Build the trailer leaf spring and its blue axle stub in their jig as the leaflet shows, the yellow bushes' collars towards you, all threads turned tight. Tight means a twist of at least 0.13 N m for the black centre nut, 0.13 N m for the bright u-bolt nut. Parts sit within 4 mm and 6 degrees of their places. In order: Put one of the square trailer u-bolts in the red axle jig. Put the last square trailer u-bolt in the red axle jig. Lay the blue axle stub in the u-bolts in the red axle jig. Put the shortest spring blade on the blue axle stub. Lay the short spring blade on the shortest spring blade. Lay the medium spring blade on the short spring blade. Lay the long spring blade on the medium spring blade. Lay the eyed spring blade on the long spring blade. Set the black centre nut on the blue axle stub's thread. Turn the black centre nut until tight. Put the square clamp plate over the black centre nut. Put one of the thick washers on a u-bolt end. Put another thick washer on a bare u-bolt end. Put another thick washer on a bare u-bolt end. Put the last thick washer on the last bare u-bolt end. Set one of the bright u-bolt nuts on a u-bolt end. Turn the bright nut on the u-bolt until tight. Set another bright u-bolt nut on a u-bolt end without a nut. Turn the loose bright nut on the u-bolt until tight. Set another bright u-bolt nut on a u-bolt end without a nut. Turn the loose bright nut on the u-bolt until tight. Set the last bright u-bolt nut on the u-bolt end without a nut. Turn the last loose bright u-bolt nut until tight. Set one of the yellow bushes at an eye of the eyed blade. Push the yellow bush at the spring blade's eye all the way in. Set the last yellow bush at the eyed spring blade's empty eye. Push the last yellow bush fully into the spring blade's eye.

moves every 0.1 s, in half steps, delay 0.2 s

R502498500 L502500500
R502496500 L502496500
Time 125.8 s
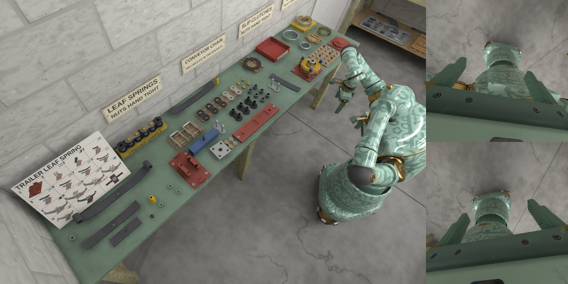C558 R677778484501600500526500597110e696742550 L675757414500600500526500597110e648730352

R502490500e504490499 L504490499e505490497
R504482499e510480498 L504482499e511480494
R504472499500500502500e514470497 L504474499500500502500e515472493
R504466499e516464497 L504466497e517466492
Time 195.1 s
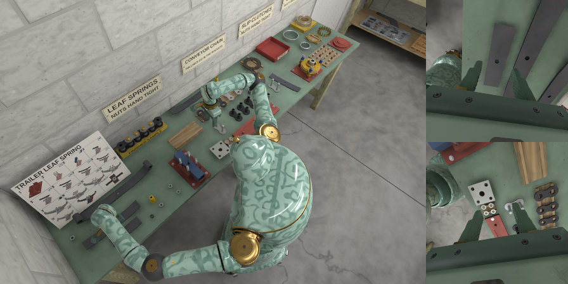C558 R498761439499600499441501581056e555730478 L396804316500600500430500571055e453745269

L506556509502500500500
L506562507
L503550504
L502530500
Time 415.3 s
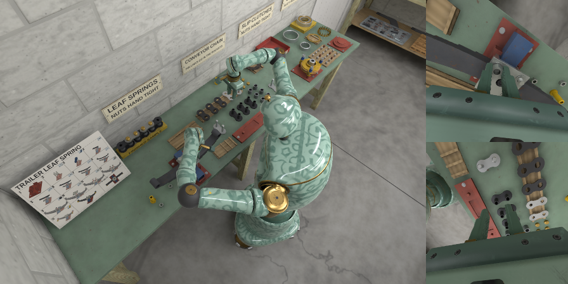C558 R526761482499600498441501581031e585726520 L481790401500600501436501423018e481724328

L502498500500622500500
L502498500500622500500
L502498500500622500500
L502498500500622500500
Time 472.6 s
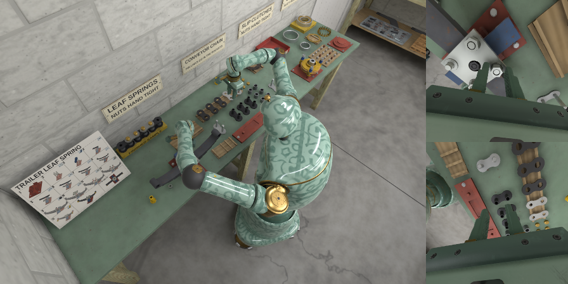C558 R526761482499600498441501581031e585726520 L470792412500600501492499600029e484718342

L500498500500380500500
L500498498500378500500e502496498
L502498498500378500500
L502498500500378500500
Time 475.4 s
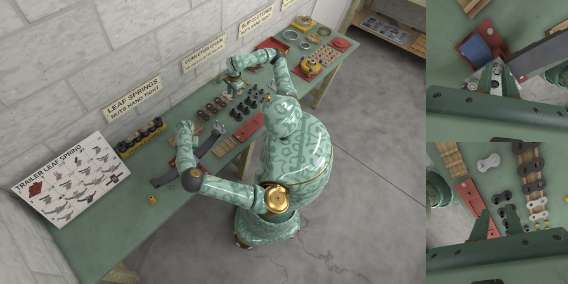C558 R526761482499600498441501581031e585726520 L471792412501600501596500473018e483721341

L500498500500622500500
L500498500500622500500
L500498500500622502500
L500498500500622502500
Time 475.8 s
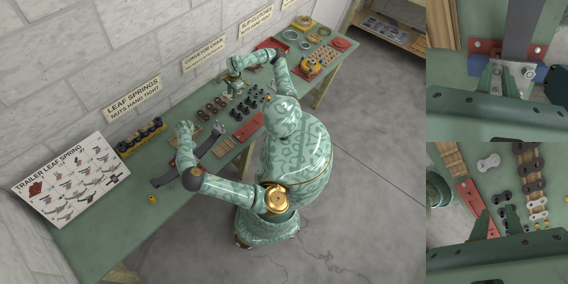C558 R526761482499600498441501581031e585726520 L471792412501600501542500409018e484720341

L500498500500622502500
L500498500502620500500
L500498500502620502500
L500498500502622502500
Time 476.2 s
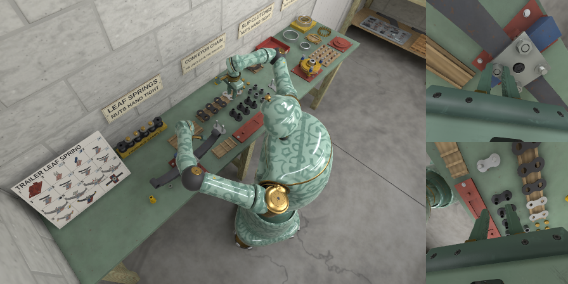C558 R526761482499600498441501581031e585726520 L471792412501600501457501410018e484719342

L500498500502622502500
L500498500500620500500
L500498502500620500500
L500498502502622502500
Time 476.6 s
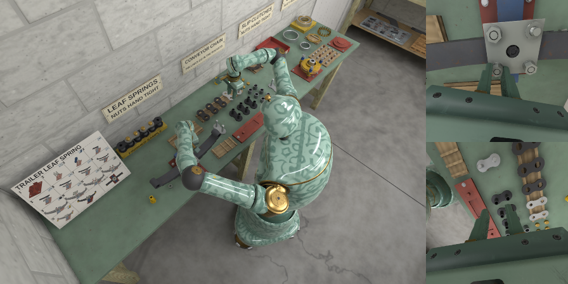C558 R526761482499600498441501581031e585726520 L471792412501600501403501475018e484718342

L500498500502622502500
L500498500500622502500
L500498500500622500500
L500498502502622500500
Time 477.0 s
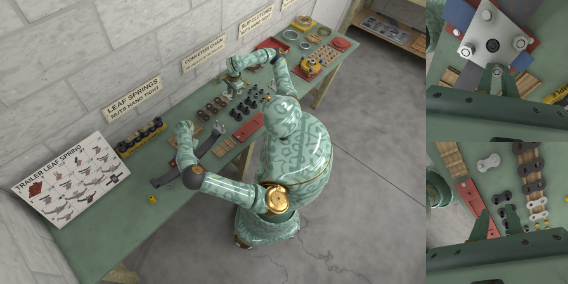C558 R526761482499600498441501581031e585726520 L471792412501600500419500558018e484718342

L500498502502620502500
L500498500502622502500
L500498500502622502500
L502498500500470500500
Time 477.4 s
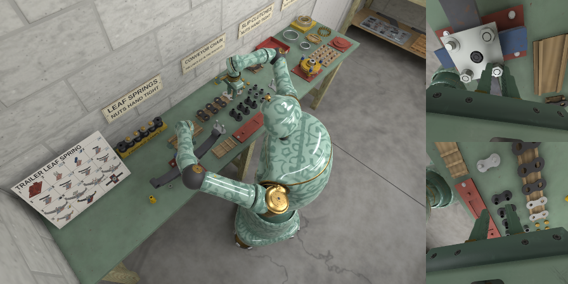C558 R526761482499600498441501581031e585726520 L471792412501600501491499600018e484717342

hold
hold
hold
hold
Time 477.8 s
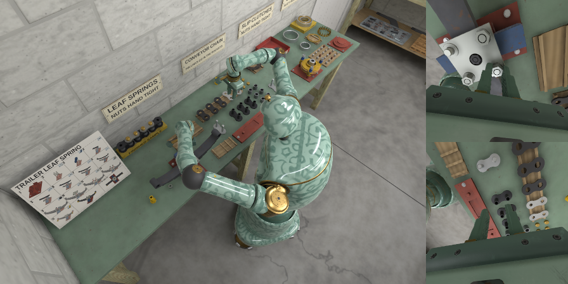C558 R526761482499600498441501581031e585726520 L471792412501600501479499598018e484717342

L502498500500512500500
L502498500500522500500
L502498500500518500500
hold
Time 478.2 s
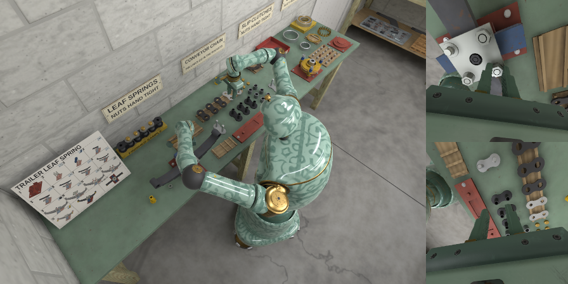C558 R526761482499600498441501581031e585726520 L471792412501600501485499599018e484717342

L502498500500504500500
hold
hold
L502498500500514500500
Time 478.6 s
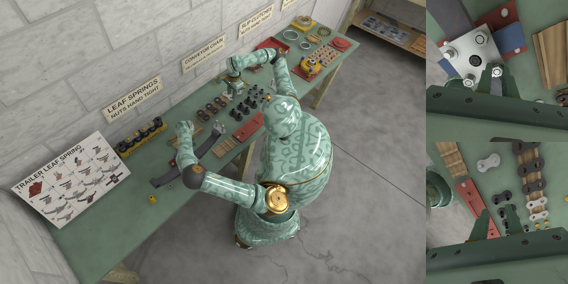C558 R526761482499600498441501581031e585726520 L471792412501600501488499599018e484717342

L502498500500522500500
L502498500500518500500
hold
hold
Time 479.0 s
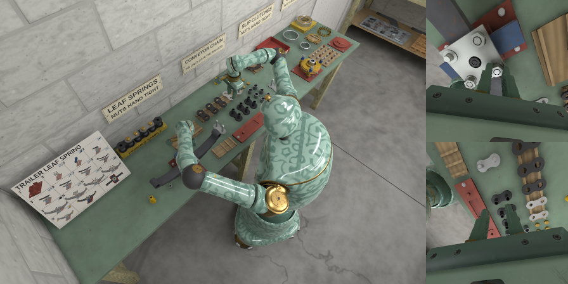C558 R526761482499600498441501581031e585726520 L471792412501600501497499600018e484717342

L500498500500502500511
L500494500
L502478500
L502458500500498498500
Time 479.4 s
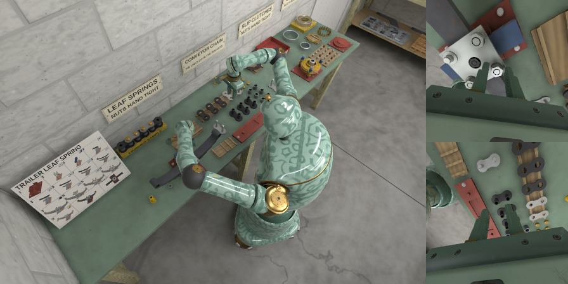C558 R526761482499600498441501581031e585726520 L471792412501600501499499600029e484717342

L502428500502480491500
L504404497503460483500
L502396489503448477500
L497404476507444474500
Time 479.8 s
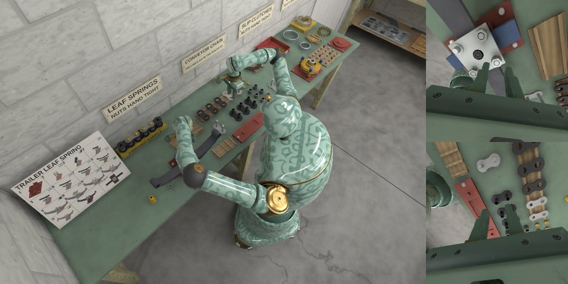C558 R526761482499600498441501581031e585726520 L471778412506600502485499599029e486711341

L488428451509442476500
L478456427512442477500
L473480410514444479500
L469492402514446481500
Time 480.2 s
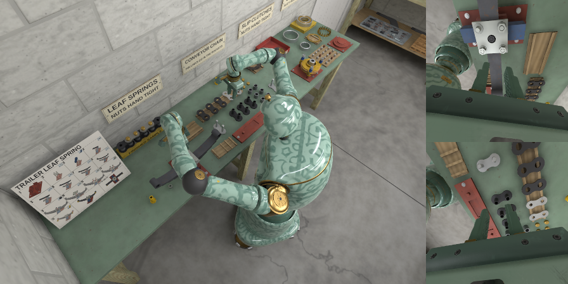C558 R526761482499600498441501581031e585726520 L468763403521597514446499584029e486708327

L467498403515448483500
L465502403517448484500
L465512409519444486500
L466526415522440489500e536542388
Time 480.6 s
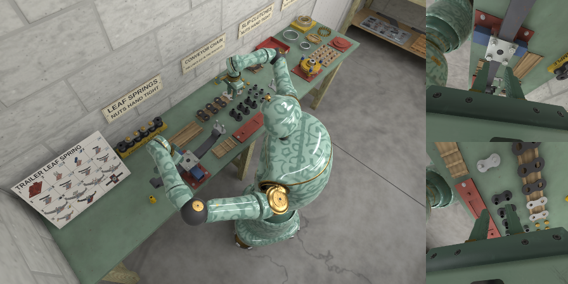C558 R526761482499600498441501581031e585726520 L461762383523591534418500557029e488714302

L471544430525440491500
L475560448525440493500
L479580468525440495500
L482594481524442499500
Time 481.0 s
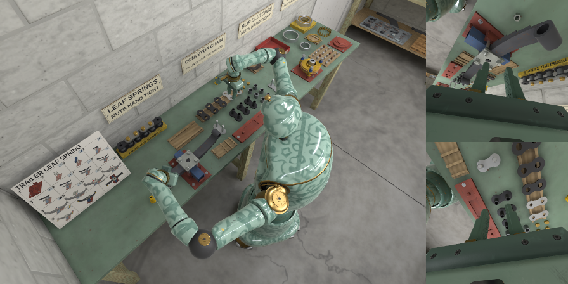C558 R526761482499600498441501581031e585726520 L454770368510582557402500517029e496724281

L486602491523444501500
L489602498521446504500
L492598502520450506500
L495588503518458508500
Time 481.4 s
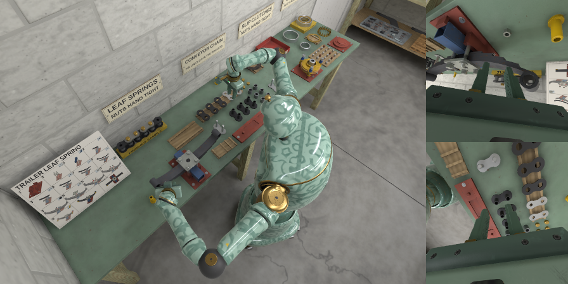C558 R526761482499600498441501581031e585726520 L450791365484571569403501476029e503737271

L498564502513474505500
L502540502507490503500
L500520502
hold
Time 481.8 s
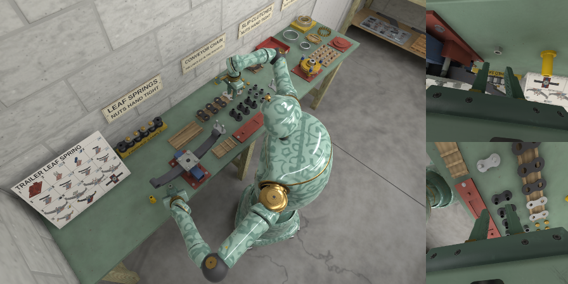C558 R526761482499600498441501581031e585726520 L449805366467563570410501457029e504742270

hold
hold
L497506507
L494516518500498500500
L486530530
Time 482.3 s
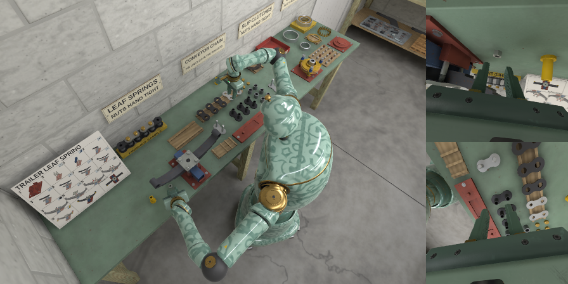C558 R526761482499600498441501581031e585726520 L449806366467563570410501457029e504743271

L482538539
L483534536
L487524527
L492516518498500502500
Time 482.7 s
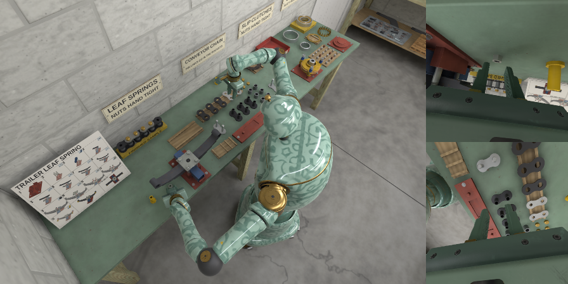C558 R526761482499600498441501581031e585726520 L446812373467563570410501456029e498747277

L494510511
L497504505
hold
L500500500
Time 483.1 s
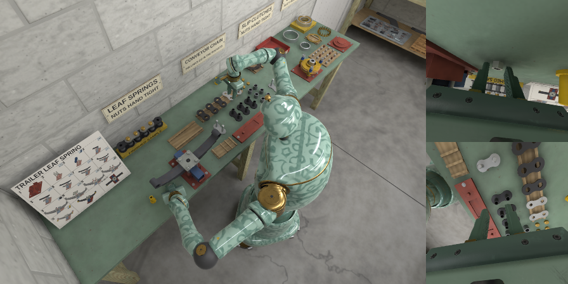C558 R526761482499600498441501581031e585726520 L444816377466563570410501456029e496749280

hold
L502500500500500500471
hold
hold
hold
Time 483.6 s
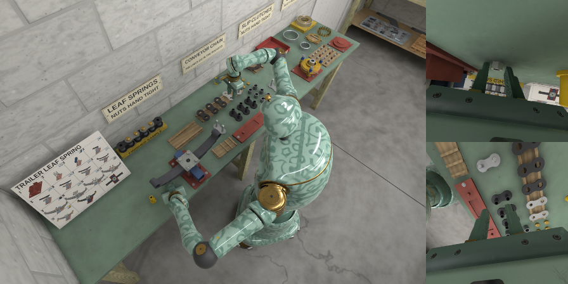C558 R526761482499600498441501581031e585726520 L444816377466563570410501456018e496750280

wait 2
L507490492
L517484484
L532486469
L541490461500502500500
